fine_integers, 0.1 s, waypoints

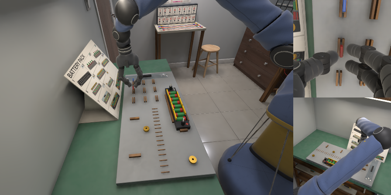R 659 -681 905, -6 3 -100, -87 49 7, 11, tips 0 -18 177, 15 16 178, -15 16 178. Base. Camera 930 -92 1332, -40 -66 -64, -83 55 -5
65879,-68082,90489,15670,-26788,-838,1144,0,-1759,17675,1517,1629,17820,-1517,1641,17775,0,0,0

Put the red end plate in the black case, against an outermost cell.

65875,-68254,89214,15667,-26788,-830,1091,0,-1723,17671,1517,1482,17813,-1517,1597,17770,1,0,2
